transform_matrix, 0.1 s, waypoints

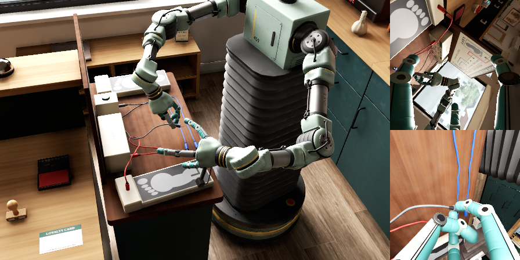R 509 20 57, -36 26 -90, -62 65 43, 18, tips 0 28 100, 12 3 143, -10 1 142. L 630 285 230, 44 -85 -28, 86 30 42, 142, tips 0 82 147, 71 -41 147, -71 -41 147. Base. Camera 1048 1058 1122, -38 -62 -68, -87 50 3
right matrix: -0.700 -0.620 -0.355 0.509 -0.711 0.655 0.258 0.020 0.073 0.433 -0.899 0.057; gripper: 0.018; thumb: 0.000 0.028 0.100; index: 0.012 0.003 0.143; middle: -0.010 0.001 0.142
left matrix: 0.274 0.856 0.438 0.630 0.427 0.300 -0.853 0.285 -0.862 0.421 -0.284 0.230; gripper: 0.142; thumb: 0.000 0.082 0.147; index: 0.071 -0.041 0.147; middle: -0.071 -0.041 0.147
base: 0.000 0.000 0.000

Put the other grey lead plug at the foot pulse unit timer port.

right matrix: -0.928 -0.262 -0.264 0.511 -0.348 0.864 0.365 0.019 0.133 0.430 -0.893 0.070; gripper: 0.003; index: -0.003 0.000 0.134; middle: 0.005 0.000 0.134
left matrix: 0.275 0.855 0.439 0.630 0.431 0.299 -0.852 0.285 -0.859 0.424 -0.286 0.231
